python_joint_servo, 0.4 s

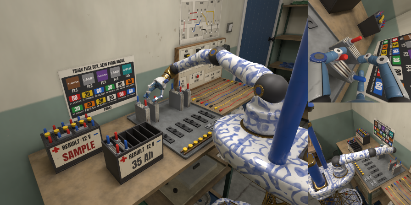R joints 24 76 37 52 26 71 -52, 674 121 180, 0 87 -48, 86 25 44, 51, tips 0 -43 145, 3 1 136, -45 32 146. Torso joints 593. Base. Camera -193 747 666, 71 -55 -45, -63 -78 -4
arm.servo_j([0.421, 1.325, 0.642, 0.903, 0.447, 1.238, -0.900])
arm.gripper.move(0.051)
arm.move_thumb(0.000, -0.043, 0.145)
arm.move_index(0.003, 0.001, 0.136)
arm.move_middle(-0.045, 0.032, 0.146)
torso.move(0.593)
base.move(0.000, 0.000, 0.000)

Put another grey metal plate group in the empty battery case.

arm.servo_j([0.426, 1.299, 0.644, 0.920, 0.449, 1.239, -0.891])
arm.gripper.move(0.036)
arm.move_thumb(0.000, -0.023, 0.141)
arm.move_index(0.002, 0.001, 0.136)
arm.move_middle(-0.023, 0.005, 0.142)
